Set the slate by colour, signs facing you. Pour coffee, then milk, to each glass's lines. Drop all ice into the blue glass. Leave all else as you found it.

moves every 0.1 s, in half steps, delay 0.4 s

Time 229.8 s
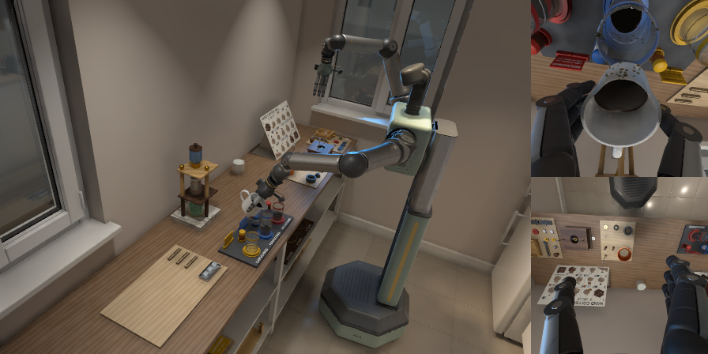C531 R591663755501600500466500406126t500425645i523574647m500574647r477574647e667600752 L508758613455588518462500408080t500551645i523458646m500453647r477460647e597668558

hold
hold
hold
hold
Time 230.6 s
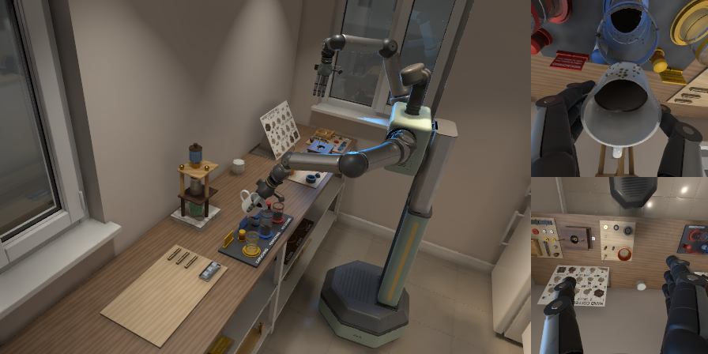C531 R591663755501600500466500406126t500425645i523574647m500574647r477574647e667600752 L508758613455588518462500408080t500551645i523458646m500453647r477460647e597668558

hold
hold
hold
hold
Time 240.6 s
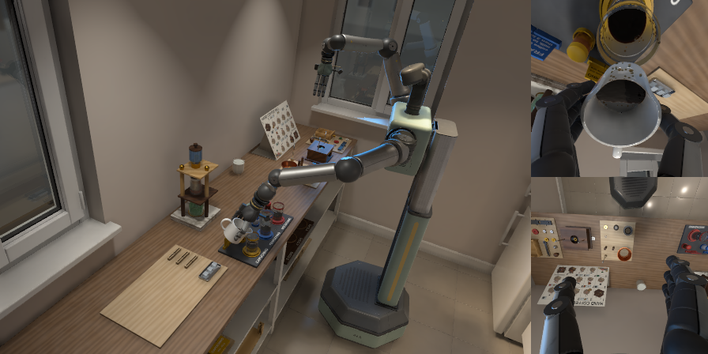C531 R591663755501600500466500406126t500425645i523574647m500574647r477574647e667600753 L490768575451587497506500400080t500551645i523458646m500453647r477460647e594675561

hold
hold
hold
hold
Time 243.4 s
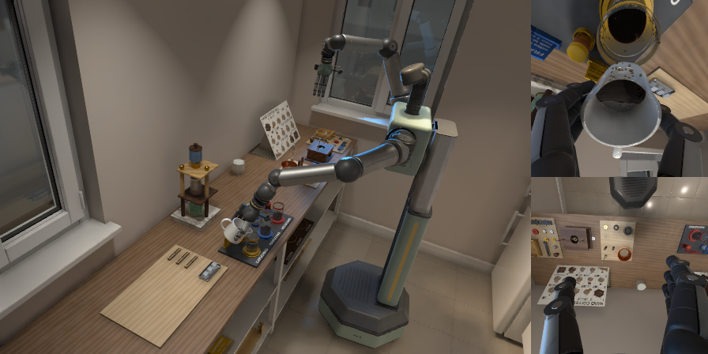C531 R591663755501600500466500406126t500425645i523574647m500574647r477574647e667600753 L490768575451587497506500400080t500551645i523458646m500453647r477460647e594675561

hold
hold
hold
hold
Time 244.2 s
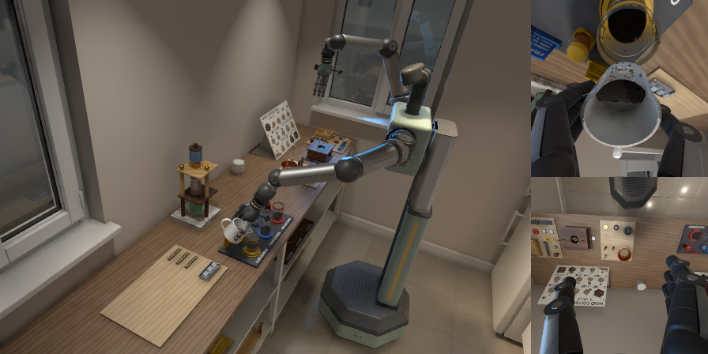C531 R591663755501600500466500406126t500425645i523574647m500574647r477574647e667600753 L490768575451587497506500400080t500551645i523458646m500453647r477460647e594675561

hold
hold
hold
hold
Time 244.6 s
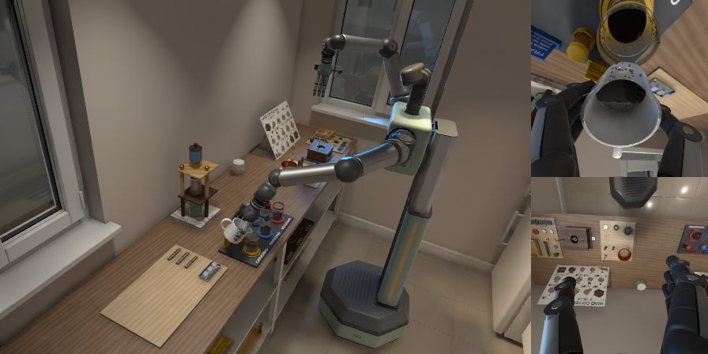C531 R591663755501600500466500406126t500425645i523574647m500574647r477574647e667600753 L490768575451587497506500400080t500551645i523458646m500453647r477460647e594675561

hold
hold
hold
hold
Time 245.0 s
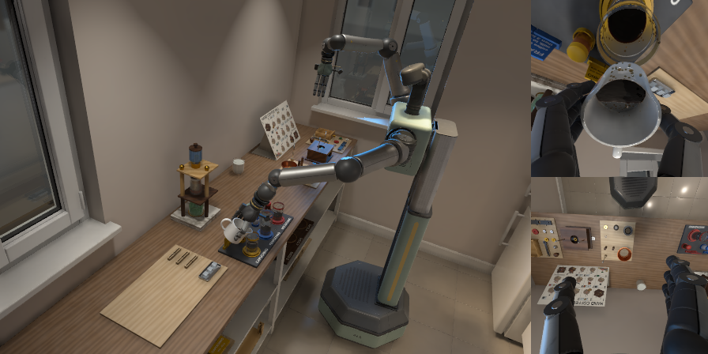C531 R591663755501600500466500406126t500425645i523574647m500574647r477574647e667600753 L490768575451587497506500400080t500551645i523458646m500453647r477460647e594675561

hold
hold
hold
hold
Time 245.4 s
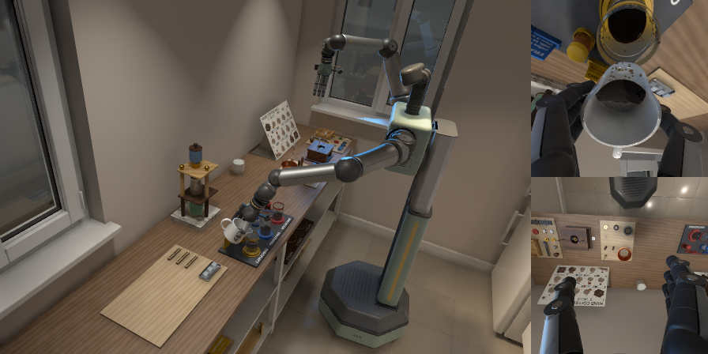C531 R591663755501600500466500406126t500425645i523574647m500574647r477574647e667600753 L490768575451587497506500400080t500551645i523458646m500453647r477460647e594675561

hold
hold
hold
hold
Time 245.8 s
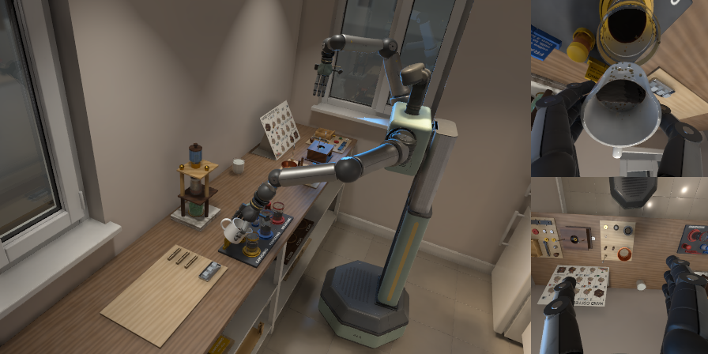C531 R591663755501600500466500406126t500425645i523574647m500574647r477574647e667600753 L490768575451587497506500400080t500551645i523458646m500453647r477460647e594675561

hold
hold
hold
hold
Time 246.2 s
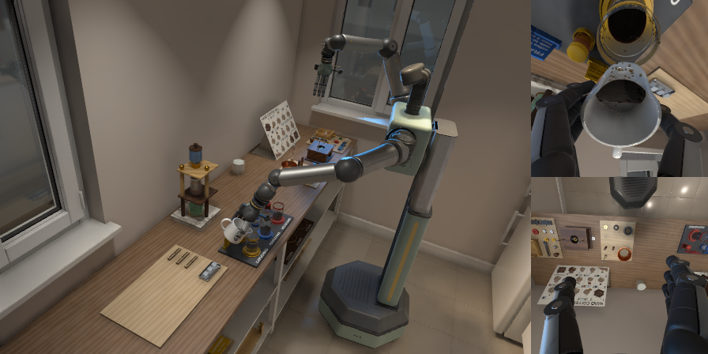C531 R591663755501600500466500406126t500425645i523574647m500574647r477574647e667600753 L490768575451587497506500400080t500551645i523458646m500453647r477460647e594675561

hold
L504488505
L508480510499502498500
L513468521
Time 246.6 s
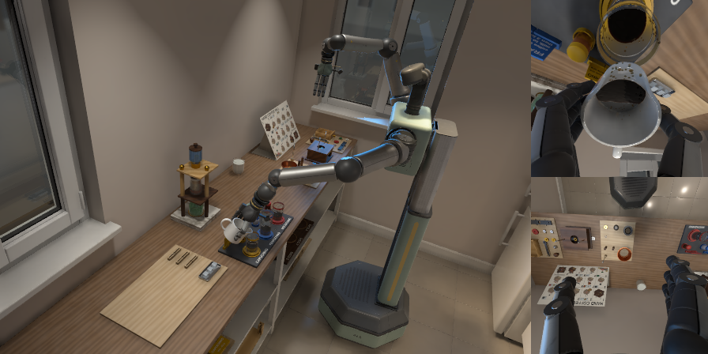C531 R591663755501600500466500406126t500425645i523574647m500574647r477574647e667600753 L490768575451587497506500400080t500551645i523458646m500453647r477460647e594675561

L518460534498502496500
L525450550500504496500
L533448564501506493500
L540452577500506489500e488472518
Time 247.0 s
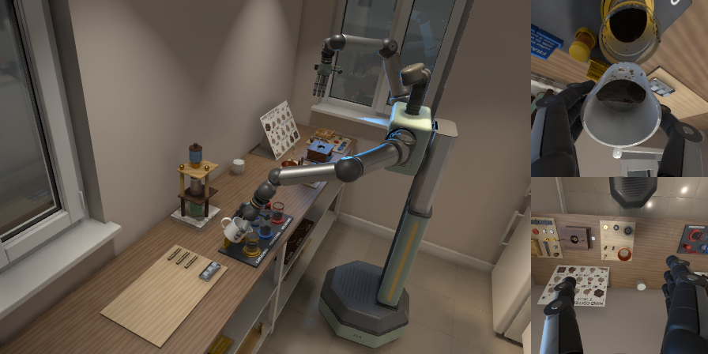C531 R591663755501600500466500406126t500425645i523574647m500574647r477574647e667600753 L491766577452588497505500400080t500551645i523458646m500453647r477460647e594674560

L542458587500506489500e484472524
L544464592500508489500e478476531
L546470596500508489500
L546480596499508487500
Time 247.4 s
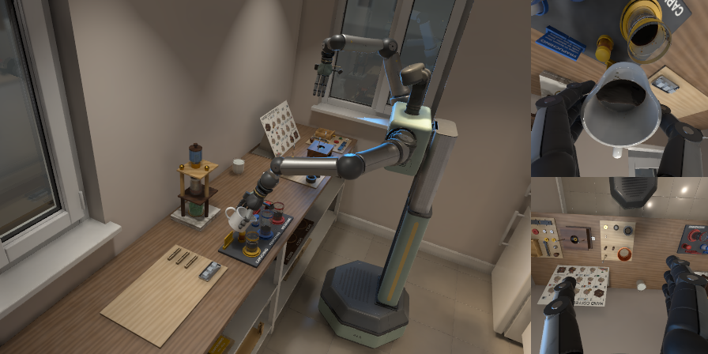C531 R591663755501600500466500406126t500425645i523574647m500574647r477574647e667600753 L496756588456590499502500400080t500551645i523458646m500453647r477460647e594669561

L546488596499508487500
L547498593499508487500
L547506593500508489500e471494551
L547516595500508489500e470494558
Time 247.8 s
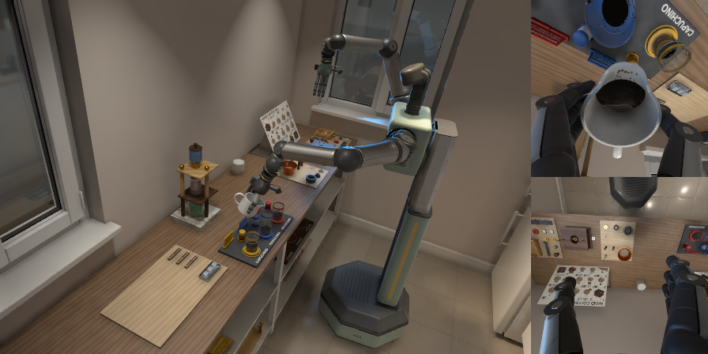C531 R591663755501600500466500406126t500425645i523574647m500574647r477574647e667600752 L504751605462593501497500400080t500551645i523458646m500453647r477460647e592665564

L547522595497508488500
L545524594497508488500
L543526595500508489500
L545530590500508489500
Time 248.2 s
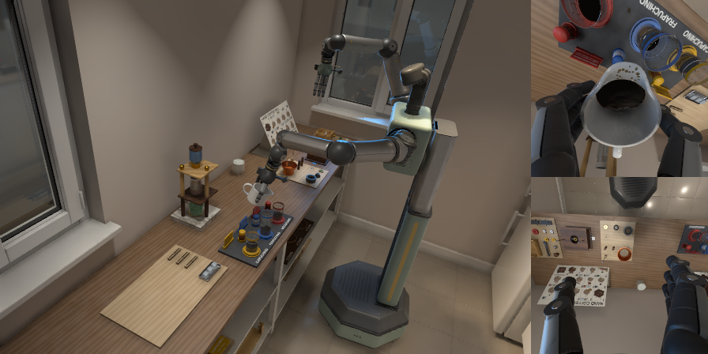C531 R591663755501600500466500406126t500425645i523574647m500574647r477574647e667599753 L515751628472596502490500401080t500551645i523458646m500453647r477460647e584663577

L542530587498508490500
L543534588498508490500e479514582
L543536590498508490500e483518585
L543536588498508490500e487522585
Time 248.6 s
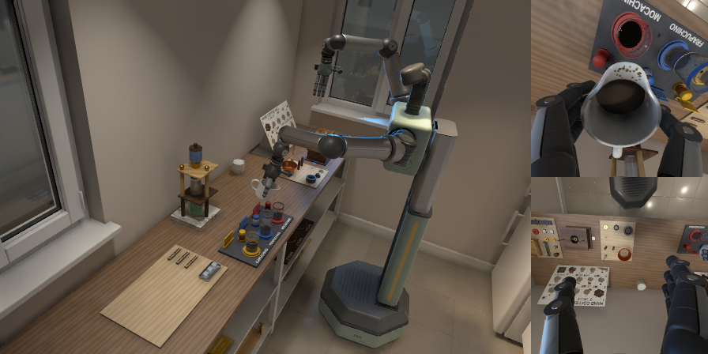C531 R591663755501600500466500406126t500425645i523574647m500574647r477574647e667600753 L524758648480598503484499401080t500551645i523458646m500453647r477460647e579666590

L544538588498508490500e492528585
Re492502497 L543538588498508490500e497530592
L542538587498508490500e500530595
L543538590498508490500e507532603
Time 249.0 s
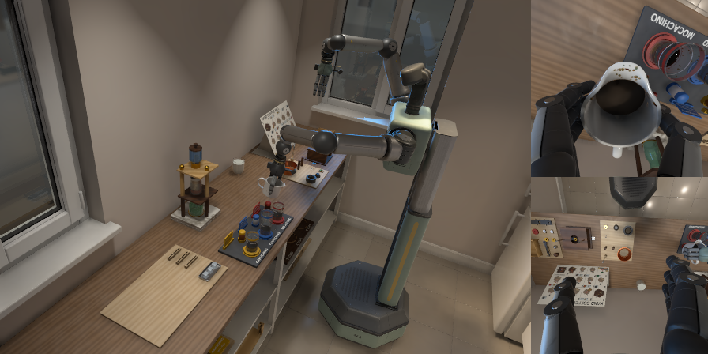C531 R591663755501600500466500406126t500425645i523574647m500574647r477574647e667600752 L532765665487599502479499402080t500551645i523458646m500453647r477460647e575669603

L544540586496508491500e516538604
L540540581497506493500e525536598
L536540572500506494500e526536591
Re490504497 L526532554500504496500e528532575
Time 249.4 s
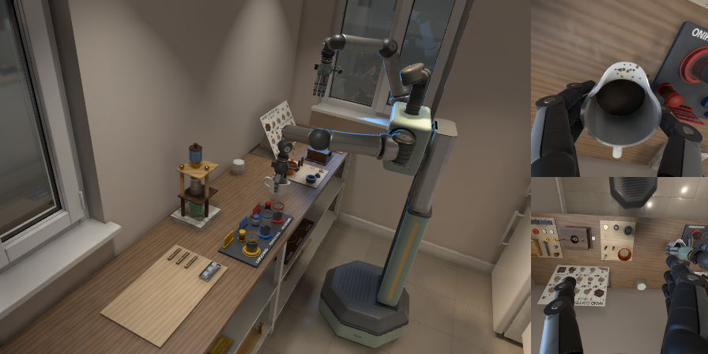C531 R591663755501600500466500406126t500425645i523574647m500574647r477574647e667599752 L541775685496600501473500404080t500551645i523458646m500453647r477460647e574674623

L520526537498504496500e527526560
L512518519
L505510507
hold
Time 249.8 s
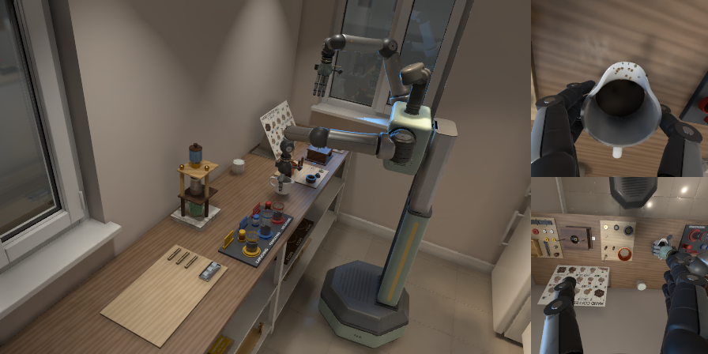C531 R591663756501600500466500406126t500425645i523574647m500574647r477574647e667599753 L550785704503600499468500405080t500551645i523458646m500453647r477460647e580684647

L504498498
hold
hold
hold
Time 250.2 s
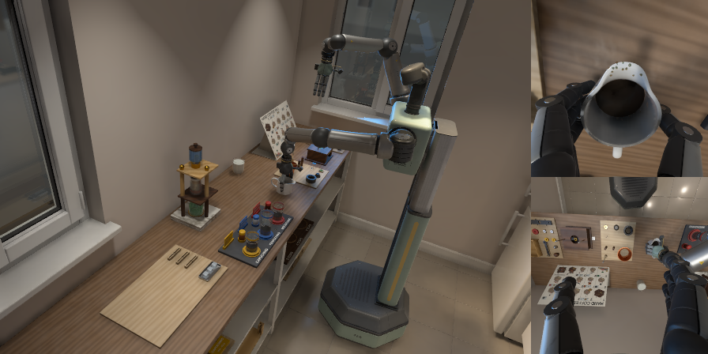C531 R591663756501600500466500406126t500425645i523574647m500574647r477574647e667599753 L552790708504600498466499406080t500551645i523458646m500453647r477460647e583686651

hold
L502496495
L501498493
hold
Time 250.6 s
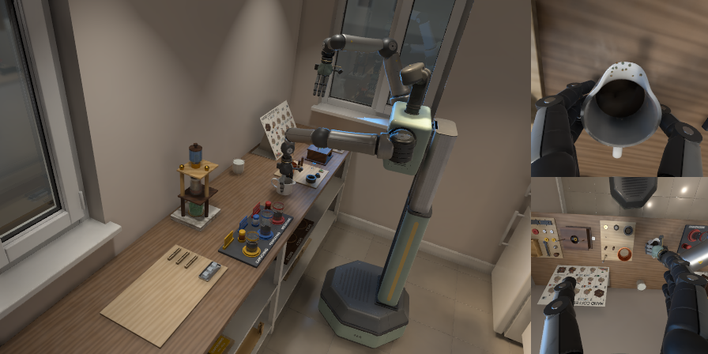C531 R591663755501600500466500406126t500425645i523574647m500574647r477574647e667599753 L552790709504600498466499406080t500551645i523458646m500453647r477460647e583686652

hold
hold
hold
hold
